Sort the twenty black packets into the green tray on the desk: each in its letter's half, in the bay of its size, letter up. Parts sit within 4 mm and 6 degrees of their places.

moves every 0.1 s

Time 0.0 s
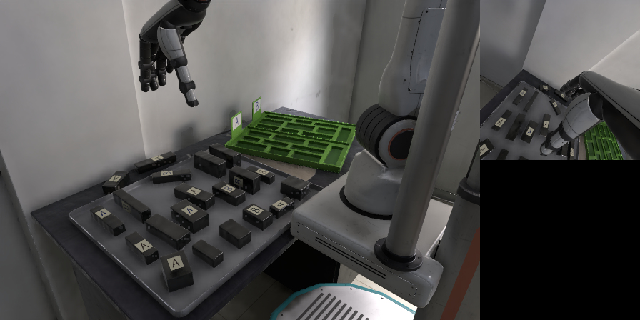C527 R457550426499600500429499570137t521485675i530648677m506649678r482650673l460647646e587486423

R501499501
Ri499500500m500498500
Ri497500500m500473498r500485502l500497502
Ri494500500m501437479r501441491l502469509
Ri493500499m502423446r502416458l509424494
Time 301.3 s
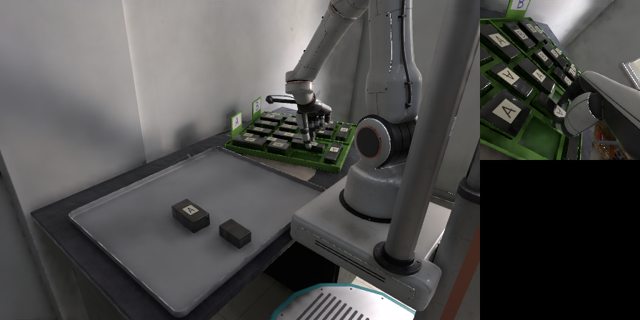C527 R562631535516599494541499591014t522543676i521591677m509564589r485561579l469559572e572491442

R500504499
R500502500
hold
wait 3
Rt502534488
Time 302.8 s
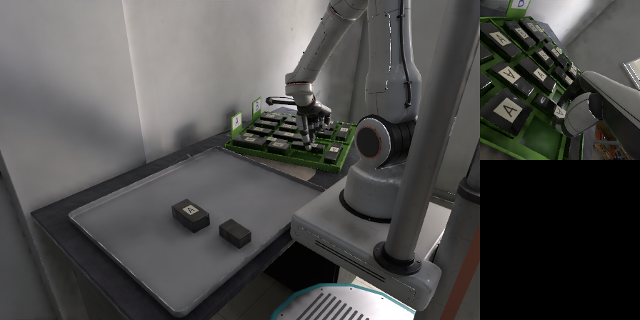C527 R561632535516599495541498591017t521541676i521594678m509564589r485561579l469559572e571491443

Rt500499500i500501500
Rt500495500i500504500m500500501r500500501l500500501
Rt500492500i500506500m500499507r500499502l500499502
Rt501494500i500505500m500499508r500497509l501497508
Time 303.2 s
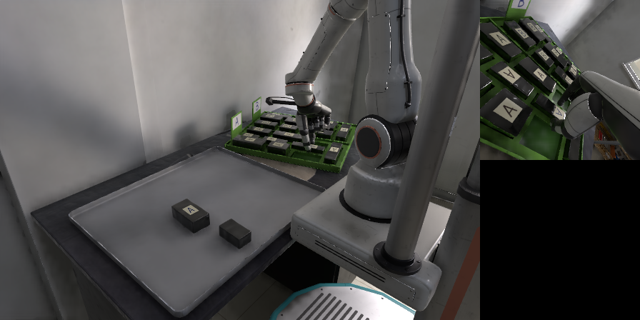C527 R561632535516599495541498591025t521535676i521599678m509563593r486560581l468558574e571491443

Rt501498500i500501500m499500508r500498506l501498505
Rm499500508r501496506l502497505
R500497499m500500504r500498505l501498504
R500493499m500500503
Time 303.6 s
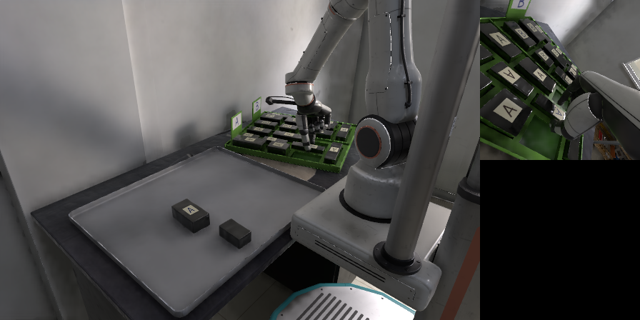C527 R561631534516599495541498591026t521534676i521599678m509563601r486556590l470554581e571491443

R499487498m500500503r500500503
R497481497499501499500r500501502l501501502
R490479489499503498500m500500503r500501502
R481480481498504497500m500500502r500501502l500501502
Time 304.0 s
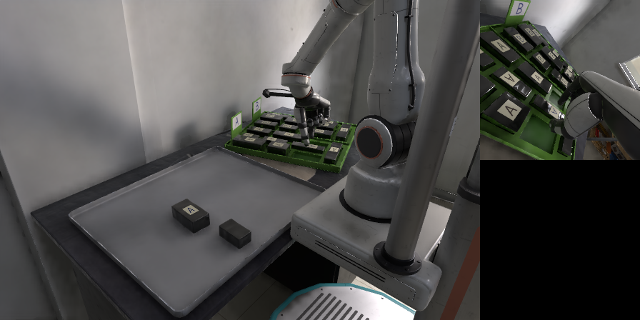C527 R558623531517598494544498590026t521534676i521599678m509562604r486557593l470555584e573490437

R470486470497504496500m500499502
R461493461497505496500
R455498454497505496500
R453500452496505496500
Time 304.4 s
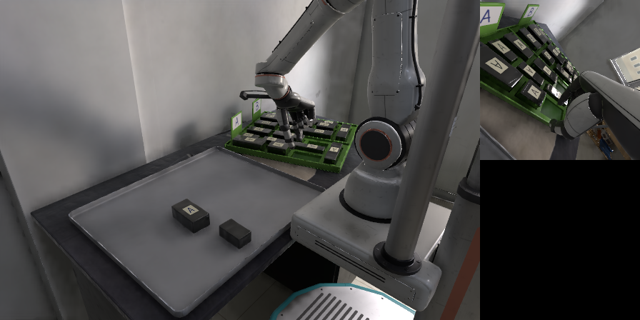C527 R542620514523597491550497586025t521534676i521599678m509561605r486557594l470555585e570490434

R453501453495504497500
R453501453495504497500
R454500453495505497500
R453500452495505498500
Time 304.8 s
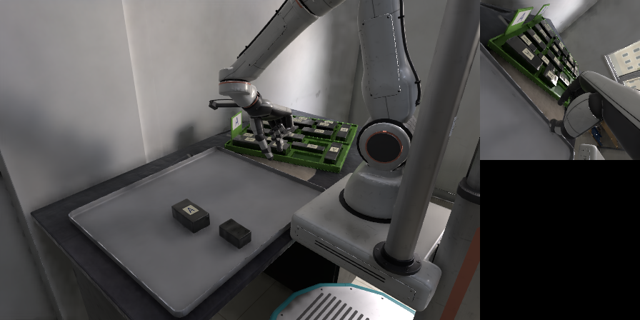C527 R522620493527595486556497583025t521534676i521599678m509561605r486557594l470555585e560492434

R453501452495505498500
R453501452495505498500
R453500452495505497500
R454500453495505497500
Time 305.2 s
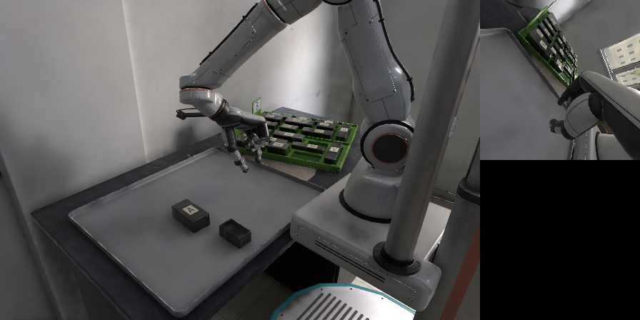C527 R501620472531593480561497579025t521534676i521599678m509561605r486557594l470555585e546496433

R452500452495505498500
R453501452495505498500
R454501453495505498500
R454501453495505498500
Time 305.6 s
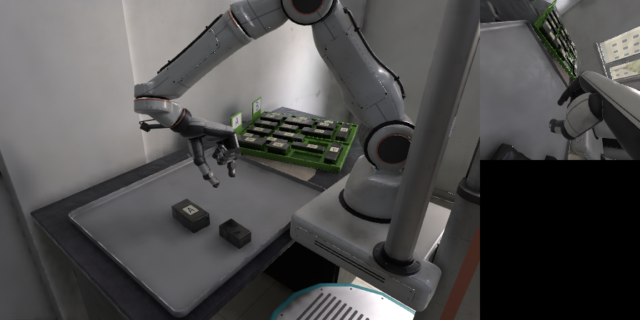C527 R481620451533591473566498575025t521534676i521599678m509561605r486557594l470555585e530505430

R455501454495505498500
R458503456495505498500
R464505463496505499500
R474507473496504500500
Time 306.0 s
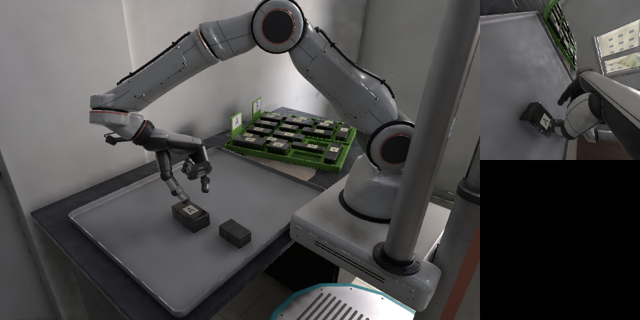C527 R464621433535588467571498570025t521534676i521599678m509561605r486557594l470555585e516517425

R485507484
R494506493498502501500
R498504498
hold
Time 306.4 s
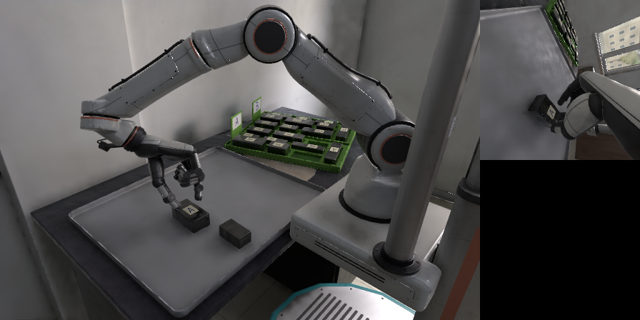C527 R461624430534587465573499569025t521534676i521599678m509561605r486557594l470555585e512521424

R501499500499500500500
R501499500
hold
Rt500497500i500503500
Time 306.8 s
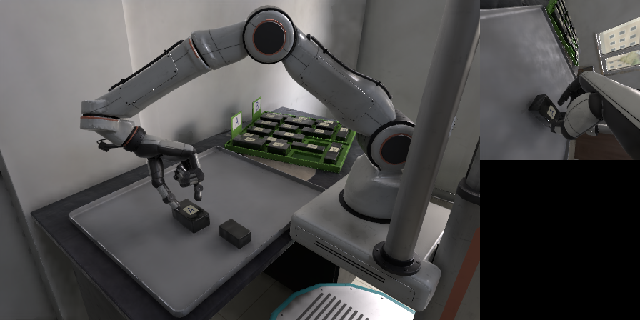C527 R461624430534587464573500569025t521534676i521599678m509561605r486557594l470555585e512522424

R503500499500499501500t500491500i500508500
R504502498500498501500t500488500i500512500
R504506498
R502511499
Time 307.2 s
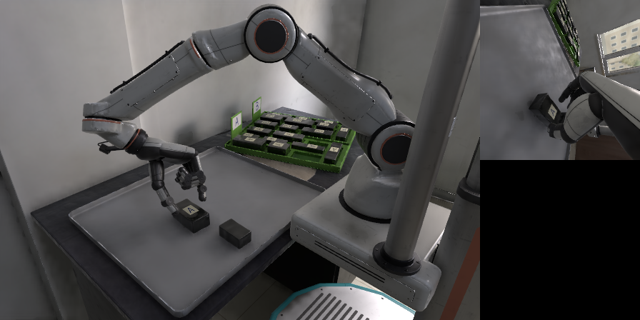C527 R462626430534587465571500570042t521523676i521611678m509561605r486557594l470555585e512521424

R501514500
R501514501
R502509501
R502503500
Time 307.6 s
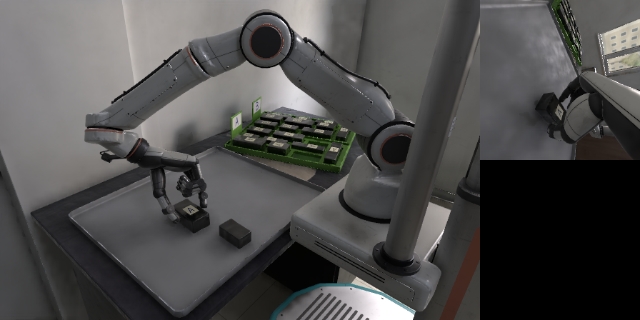C527 R462631430535587465571500570043t522522676i521611678m509561605r486557594l470555585e510523424

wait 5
R502499500
hold
hold
Rt500503500i500499500
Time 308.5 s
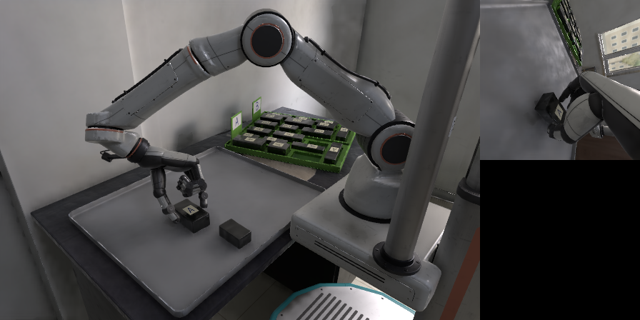C527 R462631430534587465571500570043t522522676i521611678m509561605r486557594l470555585e511523424

Rt500507500i500493500
Ri500488500
hold
Rt500504500i500496500
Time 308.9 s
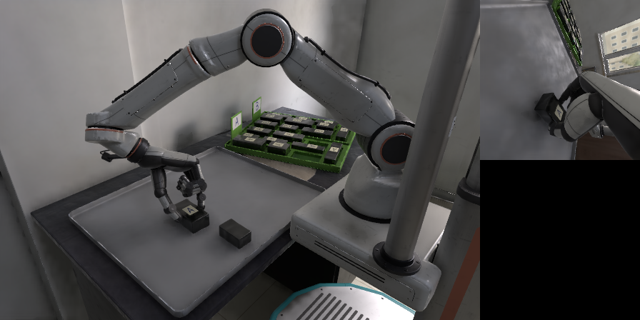C527 R462631430534587465571500570033t522528676i521602678m509561605r486557594l470555585e511523424

Rt500510499i501492499m500500499r500500499l501500499
Rt502524495i503478495m500500496r500500496l501501496
Rt503537490i504465489m500499495
Ri505464489m500500495r500500496l501501496
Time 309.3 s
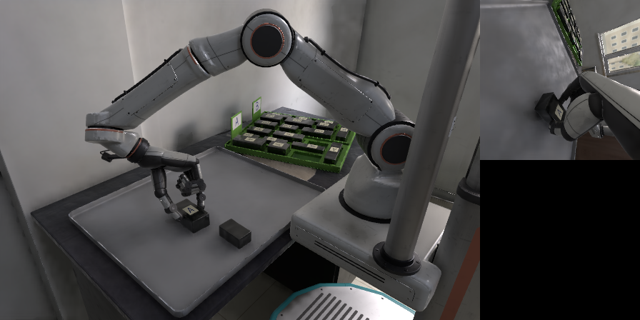C527 R462631430534587465571500570029t521531676i521601678m509561601r486557590l470556581e510523424

R501496501t503538489i505462488m500500495r500500496l501501497
R502491501500499500500m500500495r500500496l501501497
R507485506500498500500t503537490i504463489m500500496r500501496l500501497
R514480513500498500500t503534491i505465490m500500496r500501496l500500497
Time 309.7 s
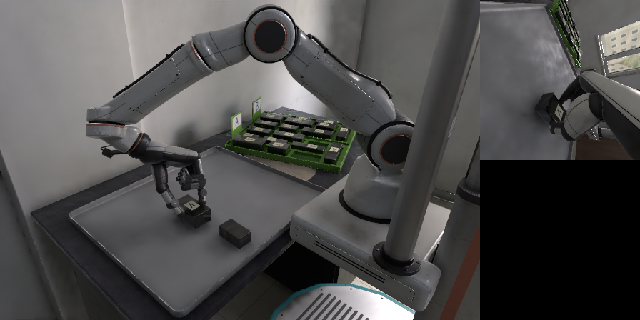C527 R464627432535587466570500571029t521531676i521601678m509561595r486558585l470558577e512521424

R525477524500497500500t503532492i505468491m500500496r500501496l500501497
R535478533500496500500t502529493i504471492m500500496r499501496l500501497
R543478540500495500500t502526494i503474493m500501497r499501497l500501497
R546479544500495499500t502525495i502476494m500502498r499501498l500501498
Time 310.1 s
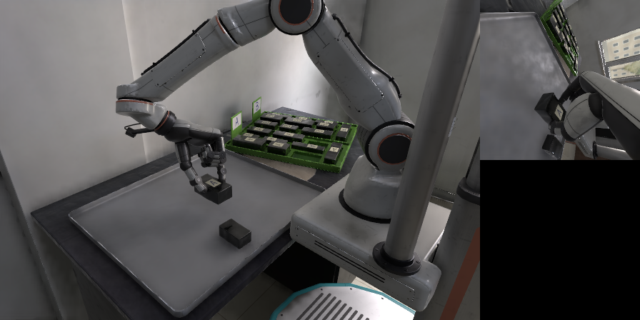C527 R479618446536587467566502575030t521530676i521601678m509562590r486559581l469559573e525509428

R547480544501495499500t502524495m500502498r500502498
R548481545501495499500m500502499
R547482544501495499500t502523495i504477495r500502499
R547483545502495498500i504478495
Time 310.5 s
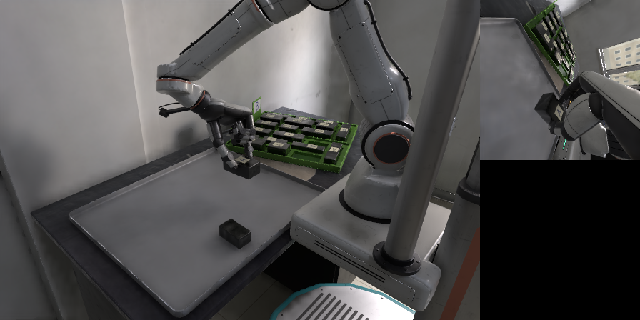C527 R499610466538587469561502580031t522530677i522601678m509564589r486561580l469559572e541498432

R548487545502495498500
R548494546501495499500t501524494i502476494
R547501545501495499500t502526494i503475494
R548507545502495499500t502527494i503474493
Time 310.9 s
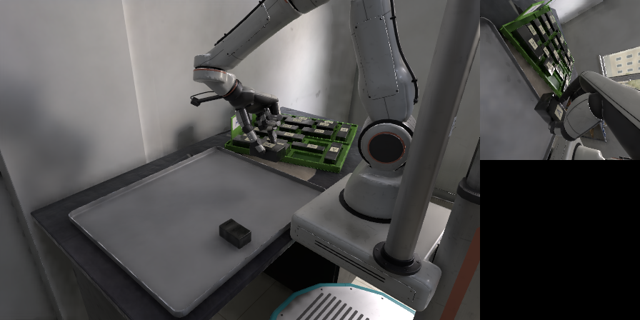C527 R520609486540587472555502583031t522530676i522601678m509564589r486561580l469559572e555493435

R549510546502495499500i503473493
R548511545502495499500i503473493
R547510545502495499500
R548511546502495499500
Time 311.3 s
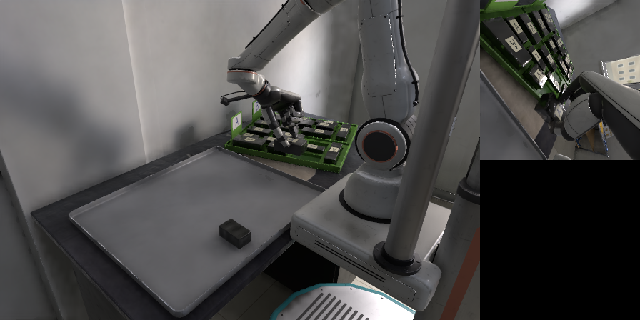C527 R540614505542587474550502587031t522530676i522601678m509564589r486561580l469559572e562492438

R544513542503495499500
R538516535503495499500
R527520525502495500500
R516522516502496500500
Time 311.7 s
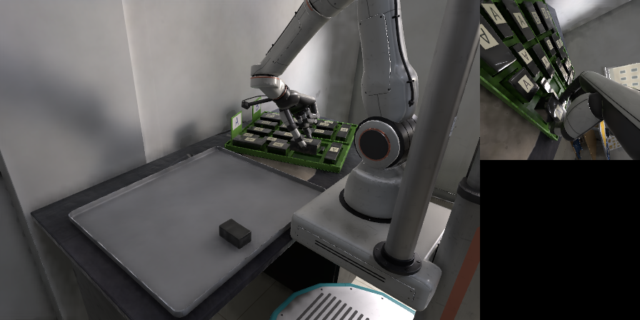C527 R554620518543587477545502589031t522530676i522601678m509564589r486561580l469559572e564492443

R507518507
R503512502
R500505501502499500500
R500502500
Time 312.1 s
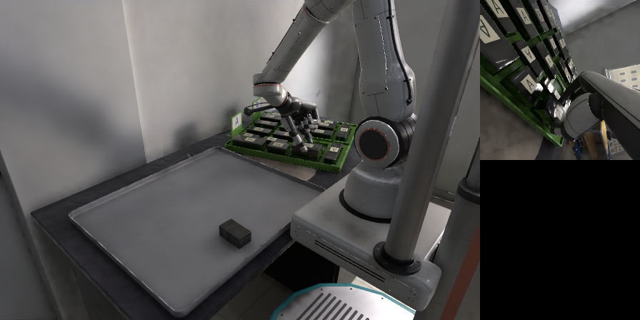C527 R555626521544587479543500590031t522530676i522601678m509564589r486561580l469559572e562494446

hold
hold
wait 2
R501500499500499500500
R501502499500498501500
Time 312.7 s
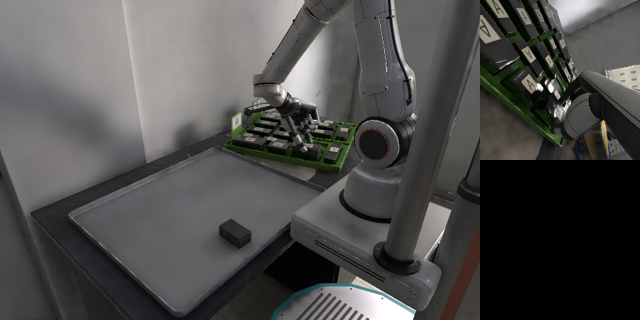C527 R556627520544587480542500591031t522530676i522601678m509564589r486561580l469559572e562494446

R501504499
R501504500
R501505500
R500505500
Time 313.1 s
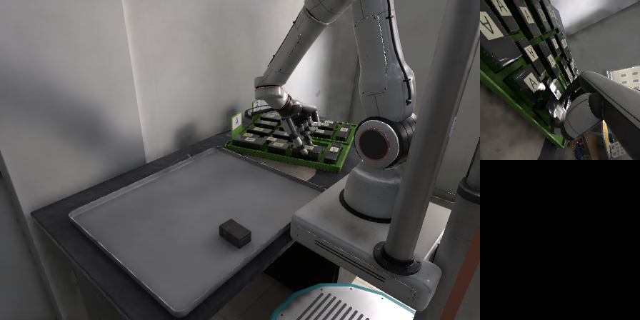C527 R556629520544588480541500591031t522530676i522601678m509564589r486561580l469559572e562494447

R500505500
R500504500
hold
hold
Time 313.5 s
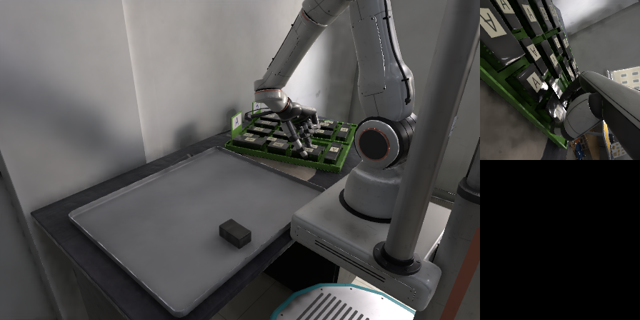C527 R556631521544588480541500591031t522530676i522601678m509564589r486561580l469559572e561495448

hold
R500499498t501516497i502484497
R500499497t500503500i500497500
Rt500499500i500501500
R500499499t500499500i500501500
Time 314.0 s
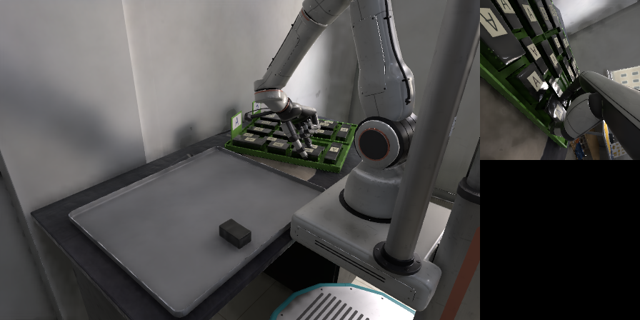C527 R555631520544588480541500591034t522529677i522603678m509564589r486561580l469559572e561494447

R500496499t500499500i500502500
R500492499t500498500i500502500
R500486498t500496500i500504500m500499505r500499502l501498503
R499481496499498500500t500497500m500498510r500495505l501496504
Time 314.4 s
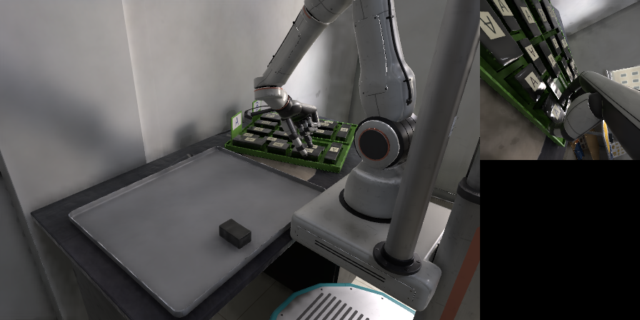C527 R555628519544588480541500591037t522527677i522606678m509564590r486561580l469559573e562493445

R495477488496494501500m500497511r500497509l501497508
R490475478493490502500m500499509r500499505l500499505
R485478467491484503500m500500506r500500503l500500504
R481482460488480504500r500500503l500500502
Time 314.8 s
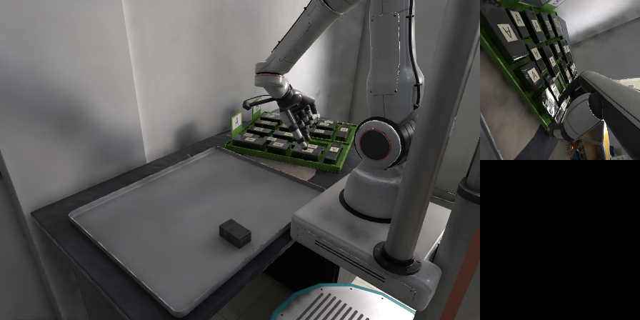C527 R551618511545587480527508596039t522525677i522608678m509562603r486557588l469556580e571489433

R478486454486477505500m500500502r500498504l501499503
R477489454485476506500r500500503l501500503
R477491454485475507500m500500501r500500503
R477493456484475508500l500500502
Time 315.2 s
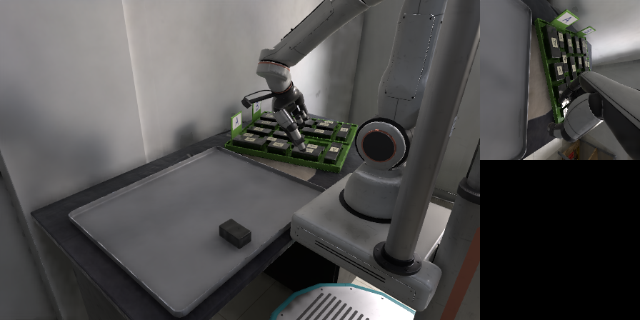C527 R542613491547586480490527596039t522525677i522608678m509562605r486557592l470555583e585488418

R479494458484475509500r500500502
R480495461485476510500
R481496464485477510500
R481497466484476511500
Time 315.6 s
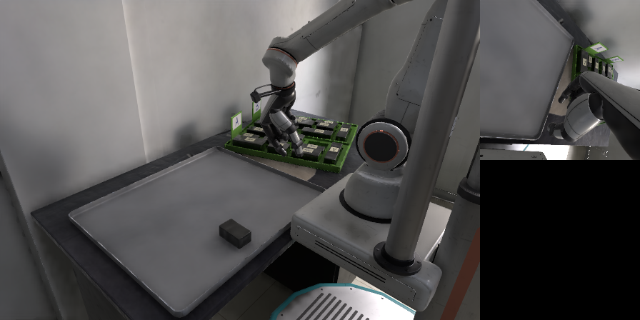C527 R533611474545587480453542577039t522525677i522608678m509562605r486557594l470555585e597490410

R482498469485477511500
R483498471485478512500
R483500471485478512500
R481500471485477512500
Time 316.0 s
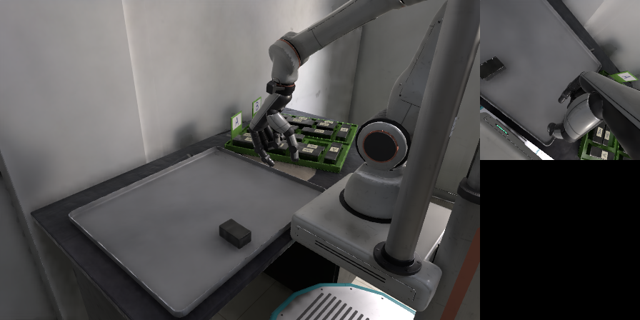C527 R525610461540589477424546546039t522525677i522608678m509562605r486557594l470555585e599491407

R481501470485477511500
R480502470485477511500
R479504469486477512500
R477505467487476512500
